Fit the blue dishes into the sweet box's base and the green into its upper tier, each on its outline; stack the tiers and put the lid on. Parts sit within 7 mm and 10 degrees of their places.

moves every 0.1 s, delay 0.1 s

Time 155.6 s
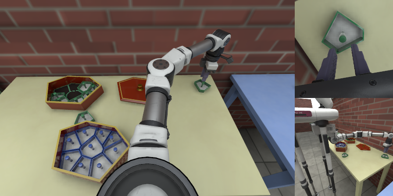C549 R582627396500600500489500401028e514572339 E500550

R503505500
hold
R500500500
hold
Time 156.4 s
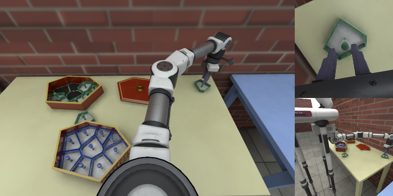C549 R583629397500600500489500401028e515573338 E500550

R500518499
R500518499
R500513499501500500472
R500507500
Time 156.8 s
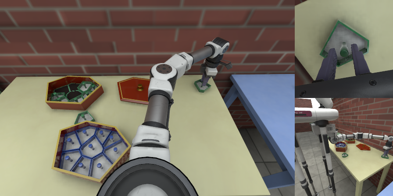C549 R583635396500600500489500401028e514576338 E500550

R500503500500500500500
hold
hold
hold
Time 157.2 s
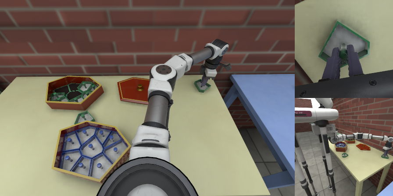C549 R583636396500600500489500401014e514576339 E500550

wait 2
R500490500
R499477500
R492459501500496500500
R481449501500490500500
R463454502500480500500
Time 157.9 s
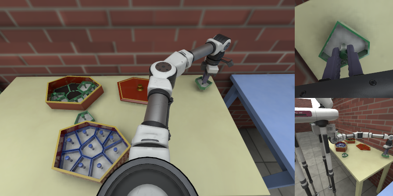C549 R581625396500600500492500400014e511569339 E500550

R447468502500471500500
R435484502500464500500e440495499
R430494502499462500500e438502495
R428500502499461500500
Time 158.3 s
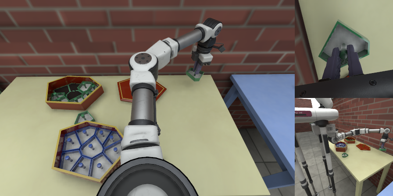C549 R560614397500600501533501406014e488566339 E500550

R428500502499461500500
R429500502500461501500
R430499502500461501500
R433500502500463500500
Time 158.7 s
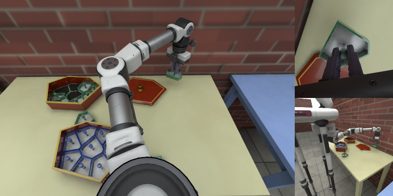C549 R535614398500600500573500431014e471566335 E500550

R438499502499466500500
R454500501499475500500
R470500501500484501500
R487500500500493501500
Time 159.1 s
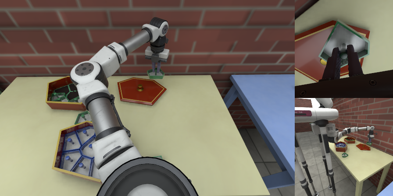C549 R509614398500600500596500473014e455566327 E500550

R495499500500497500500
hold
hold
hold
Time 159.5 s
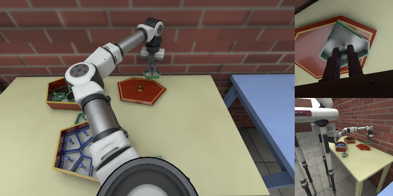C549 R507614398500600500598500478014e454566327 E500550

B500501500
B500503500
B499507500
B499510500
B498514500
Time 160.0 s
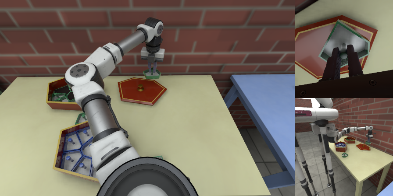C549 R507614398500600500597500478014e453566326 E500550

B498517500
B497521500
B497524500
B497527500
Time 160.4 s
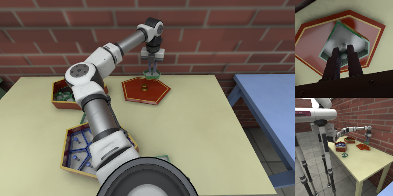C549 R507614398500600500597500478014e452566326 E500550

B497530500
B496533500
B496535500
B496537500
